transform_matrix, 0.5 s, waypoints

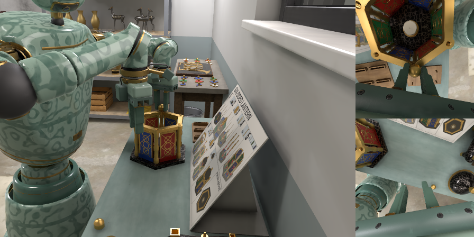R 469 -200 221, 0 0 -100, 64 -77 0, 32. L 444 132 155, 0 0 -100, -98 21 0, 25. Base. Camera 709 -823 516, -19 91 -38, 98 22 3
right matrix: 0.765 0.644 0.004 0.469 0.644 -0.765 0.002 -0.200 0.004 0.001 -1.000 0.221; gripper: 0.032
left matrix: -0.214 -0.977 0.003 0.444 -0.977 0.214 -0.004 0.132 0.003 -0.004 -1.000 0.155; gripper: 0.025
base: 0.000 0.000 0.000

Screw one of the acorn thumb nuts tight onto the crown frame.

right matrix: 0.765 0.644 0.004 0.469 0.644 -0.765 0.001 -0.200 0.004 0.002 -1.000 0.221
left matrix: -0.983 -0.186 -0.002 0.443 -0.186 0.983 -0.002 0.132 0.003 -0.002 -1.000 0.153; gripper: 0.019
